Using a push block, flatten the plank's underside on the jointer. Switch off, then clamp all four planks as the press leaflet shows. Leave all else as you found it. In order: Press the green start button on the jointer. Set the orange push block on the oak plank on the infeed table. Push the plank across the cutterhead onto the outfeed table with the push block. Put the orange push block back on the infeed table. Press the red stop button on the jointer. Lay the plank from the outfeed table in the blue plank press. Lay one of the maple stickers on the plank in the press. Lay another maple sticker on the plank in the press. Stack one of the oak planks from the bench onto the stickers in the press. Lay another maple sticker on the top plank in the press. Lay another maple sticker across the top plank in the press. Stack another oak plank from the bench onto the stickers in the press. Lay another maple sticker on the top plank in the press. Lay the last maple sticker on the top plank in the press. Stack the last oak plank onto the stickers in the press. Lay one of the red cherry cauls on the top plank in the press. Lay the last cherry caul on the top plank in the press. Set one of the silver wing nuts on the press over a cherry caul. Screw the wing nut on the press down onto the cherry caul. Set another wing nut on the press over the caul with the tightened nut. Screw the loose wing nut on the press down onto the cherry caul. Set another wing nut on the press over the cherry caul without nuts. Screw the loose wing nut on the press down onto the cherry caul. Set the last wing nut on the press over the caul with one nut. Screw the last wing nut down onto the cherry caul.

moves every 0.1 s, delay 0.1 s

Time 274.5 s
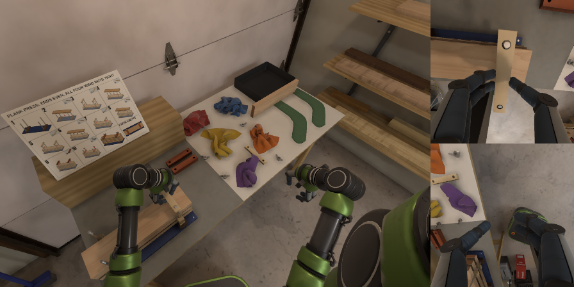C552 R575681335497599514558513419040t500471646i512528647m488528647e547657242 L454694333501600499577500563019t500519645i512483646m488483646e443658238

L500541499
L500536499
L499527499
L499517499
hold
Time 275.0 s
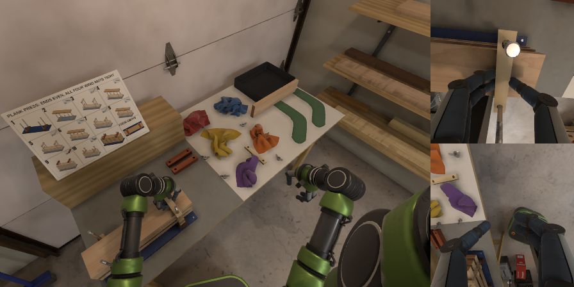C552 R575681335497599514558513419040t500471646i512528647m488528647e547657242 L454706333500600499577500563019t500519645i512483646m488483646e443658236

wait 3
Lt500494498i500505498m500506498
Lt500499500i500501500m500501500
Lt500501500i500499500m500498500
Lt500503500i500497500m500497500
Lt500504500i500496500m500496500
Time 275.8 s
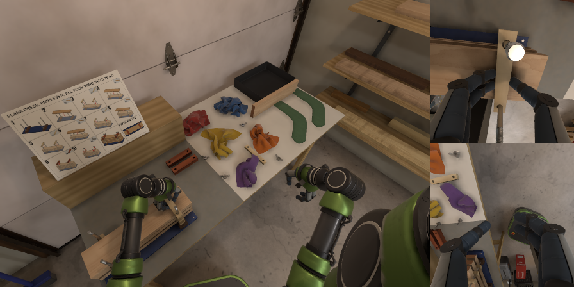C552 R575681335497599514558513419040t500471646i512528647m488528647e547657243 L454706333500600499577500563022t500520645i512481646m488481647e443658236

Lt500506500i500493500m500493500
Lt500507500m500492500
Lt500507500i500494500m500493500
Li500495500m500495500
Lt500503500m500496500
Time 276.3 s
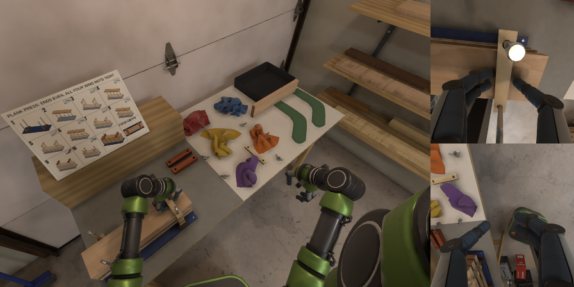C552 R575681335497599514558513419040t500471646i512528647m488528647e547657243 L454707333500600499577500563038t500529645i512474646m488473646e443658236

Lt500499500i500501500m500501500
Lt500493499i500506499m500506499
L500490499t500488497i500510498m500510498
L500473499t500488497i500510498m500510498
L500457499t500504501i500496501m500497501
